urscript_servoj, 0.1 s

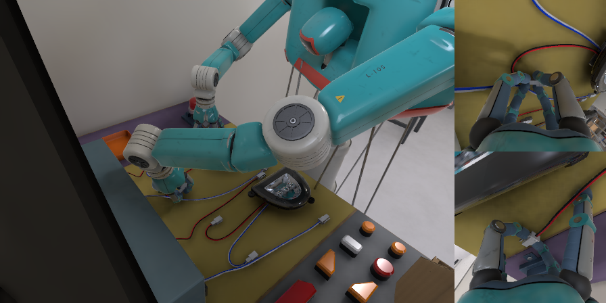R joints 32 29 -55 97 -137 91 -65, 373 -156 869, -1 0 -100, 57 -82 0, 8, tips 0 -11 110, 84 0 118, 0 11 109, -79 0 120. L joints 57 13 -56 41 -103 80 -65, 491 91 883, -25 -26 -93, -5 -96 28, 10, tips 0 15 124, 9 0 121, 0 -9 122, -15 0 124. Torso joints 610. Base. Camera 497 575 1403, -20 -75 -63, -97 24 3
servoj([0.5640, 0.5015, -0.9577, 1.6907, -2.3938, 1.5905, -1.1419]) # right
rq_move(239) # right
set_thumb([0.000, -0.011, 0.110]) # right
set_index([0.084, 0.000, 0.118]) # right
set_middle([0.000, 0.011, 0.109]) # right
set_ring([-0.079, 0.000, 0.120]) # right
servoj([0.9864, 0.2262, -0.9757, 0.7187, -1.7929, 1.3878, -1.1374]) # left
rq_move(234) # left
set_thumb([0.000, 0.015, 0.124]) # left
set_index([0.009, 0.000, 0.121]) # left
set_middle([0.000, -0.009, 0.122]) # left
set_ring([-0.015, 0.000, 0.124]) # left
set_torso([0.610])
set_base([0.000, 0.000, 0.0000])

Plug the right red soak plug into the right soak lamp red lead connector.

servoj([0.5813, 0.5063, -0.9474, 1.7181, -2.3747, 1.6225, -1.1273]) # right
rq_move(255) # right
set_thumb([0.000, 0.001, 0.101]) # right
set_index([0.082, 0.000, 0.120]) # right
set_middle([0.000, -0.006, 0.096]) # right
set_ring([-0.076, 0.000, 0.122]) # right
servoj([0.9922, 0.2387, -0.9708, 0.7491, -1.7832, 1.4085, -1.1176]) # left
rq_move(255) # left
set_thumb([0.000, 0.004, 0.120]) # left
set_index([0.002, 0.000, 0.118]) # left
set_middle([0.000, -0.002, 0.118]) # left
set_ring([-0.001, 0.000, 0.118]) # left
set_base([0.000, 0.000, 0.0001])
